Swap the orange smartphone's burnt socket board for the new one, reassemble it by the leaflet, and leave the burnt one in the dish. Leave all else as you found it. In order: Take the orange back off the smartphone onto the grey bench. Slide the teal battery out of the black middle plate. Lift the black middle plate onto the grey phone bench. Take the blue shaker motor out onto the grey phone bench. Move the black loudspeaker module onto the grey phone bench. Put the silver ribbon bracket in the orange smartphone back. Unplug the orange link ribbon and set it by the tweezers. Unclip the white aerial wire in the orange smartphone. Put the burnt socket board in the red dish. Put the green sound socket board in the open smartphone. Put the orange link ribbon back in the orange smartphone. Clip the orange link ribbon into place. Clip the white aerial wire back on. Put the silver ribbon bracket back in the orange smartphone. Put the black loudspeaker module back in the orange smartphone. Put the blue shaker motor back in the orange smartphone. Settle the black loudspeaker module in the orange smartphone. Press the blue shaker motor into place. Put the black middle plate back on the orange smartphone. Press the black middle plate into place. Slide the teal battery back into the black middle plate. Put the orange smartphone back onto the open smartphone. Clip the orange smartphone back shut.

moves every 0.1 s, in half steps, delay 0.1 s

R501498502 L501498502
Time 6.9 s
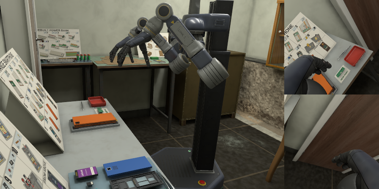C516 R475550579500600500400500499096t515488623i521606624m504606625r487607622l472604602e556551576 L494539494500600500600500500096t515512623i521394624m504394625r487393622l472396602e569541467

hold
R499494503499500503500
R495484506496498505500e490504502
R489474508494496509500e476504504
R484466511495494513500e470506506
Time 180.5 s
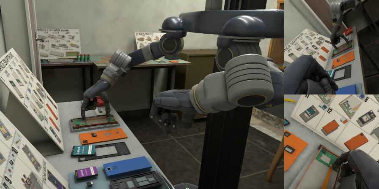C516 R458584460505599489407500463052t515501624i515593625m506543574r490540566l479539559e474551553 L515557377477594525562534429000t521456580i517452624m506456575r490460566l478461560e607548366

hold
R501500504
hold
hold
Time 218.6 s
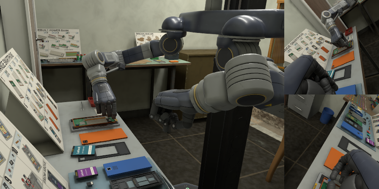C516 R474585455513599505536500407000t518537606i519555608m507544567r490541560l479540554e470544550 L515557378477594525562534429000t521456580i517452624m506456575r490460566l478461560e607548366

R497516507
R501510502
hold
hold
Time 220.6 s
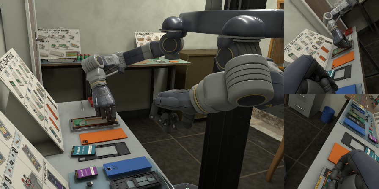C516 R473589456513599505536500407000t518536606i519556607m507544567r490541560l479540554e471547551 L515557377477594525562534429000t521456580i517452624m506456575r490460566l478461560e607548366

R499498503i499501500
R499496503t500498501i499502501
R501494502t500501501
R503490501m500500502r500500502l500500502
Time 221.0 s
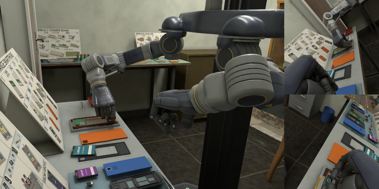C516 R473588456513599505536500407002t518534606i518558608m507544567r490541560l479540554e471547551 L515557377477594525562534429000t521456580i517452624m506456575r490460566l478461560e607548366

R501488502i500501500m500500505r500500503l500499504
R501492502m500500506r500500504
Rm499500505
R501498502r500500502l500500502
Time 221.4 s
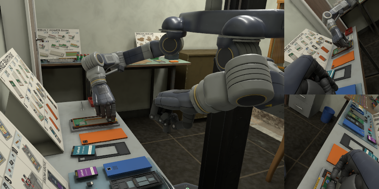C516 R473587456513599505536500407001t518535606i518559608m507543572r490541563l478539558e471546551 L515557377477594525562534429000t521456580i517452624m506456575r490460566l478461560e607548366

Rr500500502
Rm500500501
R501496502t499492500i499508499
R501494502t499483501i498516499r500499501
R502492506501500502500t497481501i498518500
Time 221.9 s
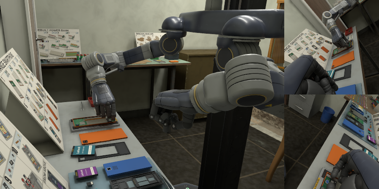C516 R473586456513599505536500407006t518532607i518563608m506543574r490541565l478539559e471546551 L515557377477594525562534429000t521456580i517452624m506456575r490460566l478461560e607548366

R501494512503500505500t498487501i498513501
R498496518505500507500t499493500
R498498521505500507500e499484513
R496498519506500508500t500499500
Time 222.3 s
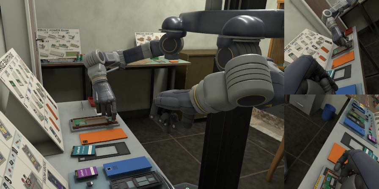C516 R473585459510599508536504407031t516516608i516579608m506543574r490540566l478539559e471544552 L515557377477594525562534429000t521456580i517452624m506456575r490460566l478461560e607548366

R496498519506500508500
R499498520506500508500
R499500520506500505500
R499502516505500504500
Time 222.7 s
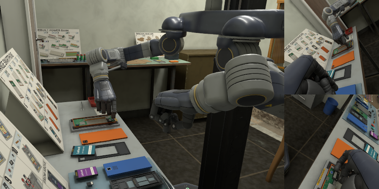C516 R472585463504599512535510407031t515515608i516579609m506543574r490540566l478539559e471541555 L515557377477594525562534429000t521456580i517452624m506456575r490460566l478461560e607548366

R498506508
R499506503
R501504502
hold
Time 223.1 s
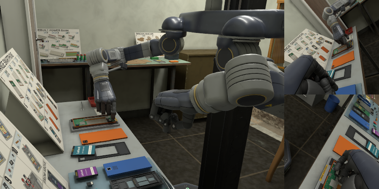C516 R471586464503599514535512407031t515515608i516579609m506543574r490540566l478539559e471541556 L515557377477594525562534429000t521456580i517452624m506456575r490460566l478461560e607548366

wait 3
R501500502
R501502502
hold
R501502502
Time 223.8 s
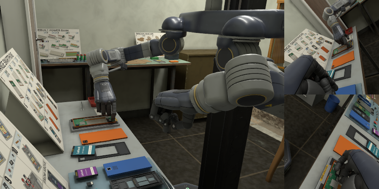C516 R471587464503599514535512407031t515515608i516579609m506543574r490540566l478539559e471541556 L515557377477594525562534429000t521456580i517452624m506456575r490460566l478461560e607548366

R501504502
R501504502
R502506503
R502508503
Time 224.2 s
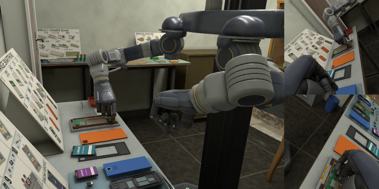C516 R471587464503599514535512407031t515515608i516578608m506543574r490540566l478539559e471541556 L515557377477594525562534429000t521456580i517452624m506456575r490460566l478461560e607548366

hold
R501506504501498502500
hold
hold
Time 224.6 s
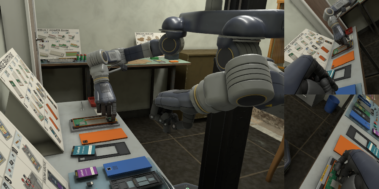C516 R472588464502599513535511407031t515515608i516578607m506543574r490540566l478539559e472542556 L515557377477594525562534429000t521456580i517452624m506456575r490460566l478461560e607548366

R501508504
Ri499502502
R501510504
hold
Ri499503503
